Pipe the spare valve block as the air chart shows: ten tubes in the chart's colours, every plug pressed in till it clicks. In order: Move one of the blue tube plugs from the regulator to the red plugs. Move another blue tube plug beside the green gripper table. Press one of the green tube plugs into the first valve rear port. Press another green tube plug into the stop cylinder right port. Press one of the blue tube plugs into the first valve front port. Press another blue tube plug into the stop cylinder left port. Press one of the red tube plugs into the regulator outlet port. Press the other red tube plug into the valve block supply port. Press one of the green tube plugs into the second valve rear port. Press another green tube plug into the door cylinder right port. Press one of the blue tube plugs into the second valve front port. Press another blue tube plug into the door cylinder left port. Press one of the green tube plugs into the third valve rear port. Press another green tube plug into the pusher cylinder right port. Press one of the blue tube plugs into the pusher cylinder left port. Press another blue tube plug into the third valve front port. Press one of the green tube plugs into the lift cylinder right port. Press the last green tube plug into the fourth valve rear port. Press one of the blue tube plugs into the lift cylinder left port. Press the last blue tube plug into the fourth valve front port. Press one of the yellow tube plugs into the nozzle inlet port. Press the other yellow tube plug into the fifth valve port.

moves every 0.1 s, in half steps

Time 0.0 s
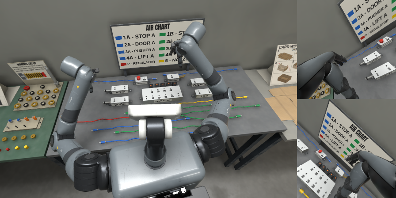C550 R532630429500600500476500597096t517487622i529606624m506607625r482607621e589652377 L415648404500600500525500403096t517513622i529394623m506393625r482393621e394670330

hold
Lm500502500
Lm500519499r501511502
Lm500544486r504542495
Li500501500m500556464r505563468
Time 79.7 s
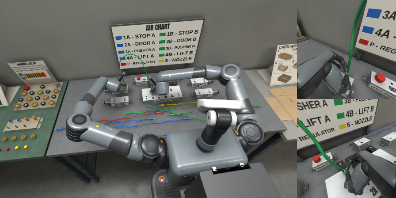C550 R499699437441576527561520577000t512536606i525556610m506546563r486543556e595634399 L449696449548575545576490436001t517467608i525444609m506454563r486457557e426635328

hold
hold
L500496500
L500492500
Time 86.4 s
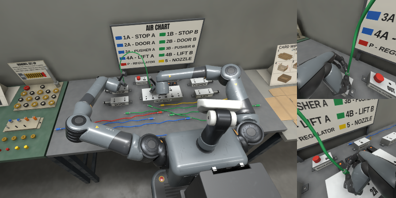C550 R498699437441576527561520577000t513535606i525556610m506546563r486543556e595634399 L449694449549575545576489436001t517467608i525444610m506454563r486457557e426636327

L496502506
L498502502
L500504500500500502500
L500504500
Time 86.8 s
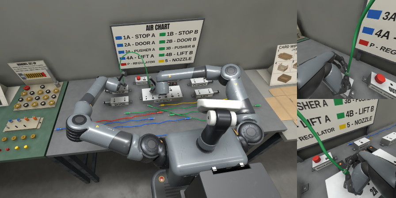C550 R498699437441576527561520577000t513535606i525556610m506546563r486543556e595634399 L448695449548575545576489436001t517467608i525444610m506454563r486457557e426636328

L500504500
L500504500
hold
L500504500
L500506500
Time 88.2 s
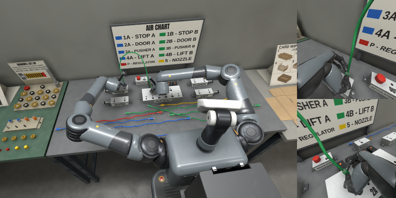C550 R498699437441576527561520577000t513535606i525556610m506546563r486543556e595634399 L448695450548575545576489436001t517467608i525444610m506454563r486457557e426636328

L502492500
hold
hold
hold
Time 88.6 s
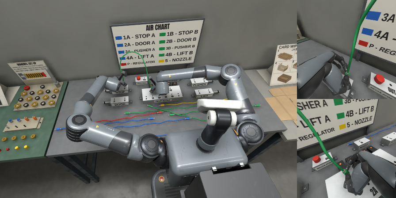C550 R498699437441576527561520577000t513535606i525556610m506546563r486543556e596634399 L448694450548575545576490436001t517467608i525444610m506454563r486457557e426636328

hold
L504502498
L506504498
L504504500
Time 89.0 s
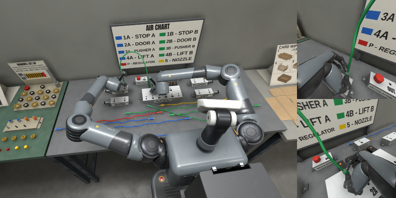C550 R498699437441576527561520577000t513535606i525556610m506546563r486543556e595634399 L449694449548575545576489436001t517467608i525444610m506454563r486457557e426636328

L500504500
L500504500
L500504500
L500504500
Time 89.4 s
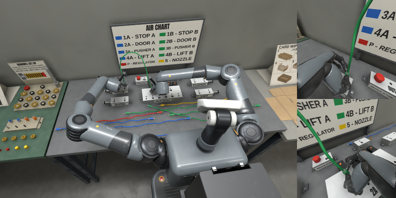C550 R498699437441576527561520577000t513535606i525556610m506546563r486543556e595634399 L449695449548575545576489436001t517467608i525444610m506454563r486457557e426636328

L500504500
hold
L500506500t503487494i499513491
Lt504485492i499515489
L500500500t504481490i499518487
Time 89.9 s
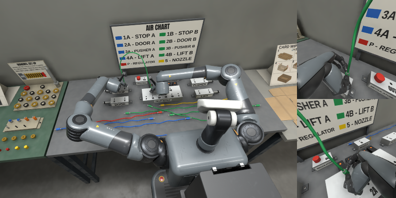C550 R499699437441576527561520577000t513535606i525556610m506546563r486543556e595634399 L449696449548575546576490436001t517467608i525444609m506454563r486457557e426636328

hold
hold
hold
hold
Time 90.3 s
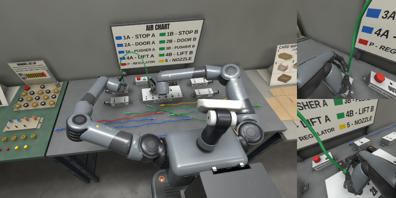C550 R499699437441576527561520577000t513535606i525556610m506546563r486543556e595634399 L449696449548575545576489436001t517467608i525444609m506454563r486457557e426636328

hold
L500496500t504485493i499514490r500500499
L500492500t503488494i499512492
L502490500
L500492500
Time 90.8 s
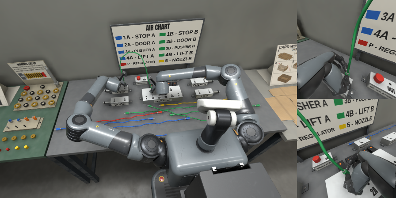C550 R498699437441576527561520577000t513535606i525556610m506546563r486543556e595634399 L449694449548575545576489436001t517467608i525444609m506454563r486457556e426636328

L500496500
L500498500
hold
hold
L500500496
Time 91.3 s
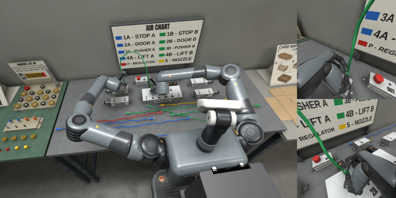C550 R498699437441576527561520577000t513535606i525556610m506546563r486543556e595634399 L449694450548575545576489436001t517467608i525444609m506454563r486457556e426636328

L501500492500498498500
L503500490
L503500492500500500500
L502502496
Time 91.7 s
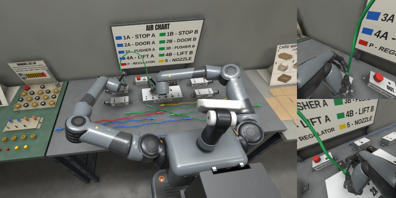C550 R498699437441576527561520577000t513535606i525556610m506546563r486543556e595634399 L449694448548575546577489437001t517467608i525444609m506454563r486457556e426636326

L500504498
L500506500
L500506500
hold
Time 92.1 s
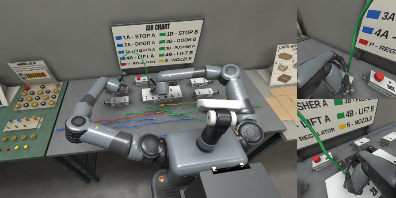C550 R498699437441576527561520577000t513535606i525556610m506546563r486543556e595634399 L449695448548575546577489437001t517467608i525444609m506454563r486457556e426636327

L502502500
L502504500
hold
L500504500
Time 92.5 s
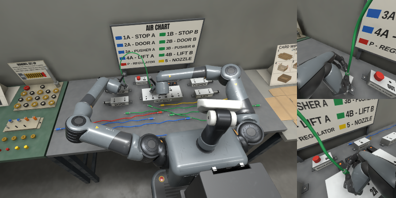C550 R499699437441576527561520577000t513535606i525556610m506546563r486543556e595634399 L450696448548575546577489437001t517467608i525444609m506454563r486457556e426636327

L500506500r500500501
L500500500t504486494i499514491
Lt504484493i499515490
hold
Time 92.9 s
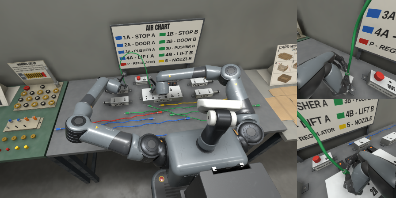C550 R498699437441576527561520577000t513535606i525556610m506546563r486543556e595634399 L450696448548575546577489437001t517467608i525444609m506454563r486457557e426636327

hold
hold
L500500500
Lt503486493i499513491
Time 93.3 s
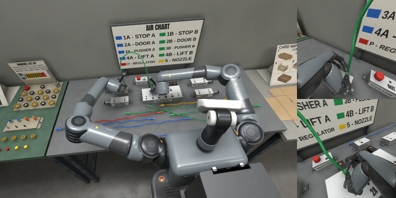C550 R498699437441576527561520577000t513535606i525556610m506546563r486543556e595634399 L450696448548575546577489437001t517467608i525444609m506454563r486457557e426636327

Lt503488494i499512492
hold
L500498500
L500494500
L500490500
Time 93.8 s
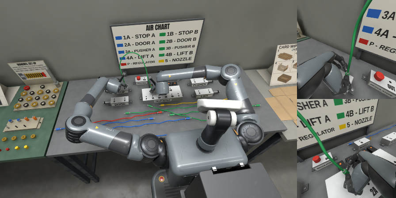C550 R498699437441576527561520577000t513535606i525556610m506546563r486543556e595634399 L449695448548575546577489437001t517467608i525444609m506454563r486457557e426636327

L500490500
hold
hold
hold
L498498500
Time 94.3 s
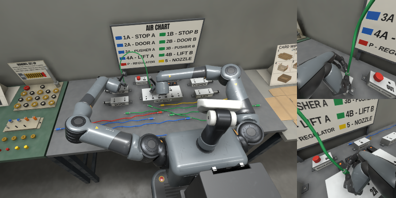C550 R498699437441576527561520577000t513535606i525556610m506546563r486543556e595634399 L449694448548575546577489437001t517467608i525444609m506454563r486457557e426636326

L494498500
L494500500
L496504498
L498506498
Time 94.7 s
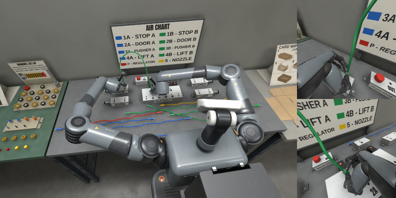C550 R498699437441576527561520577000t513535606i525556610m506546563r486543556e595634399 L448694448548575546577489437001t517467608i525444609m506454563r486457557e426636326

hold
L500504500
L502504500
L502504500
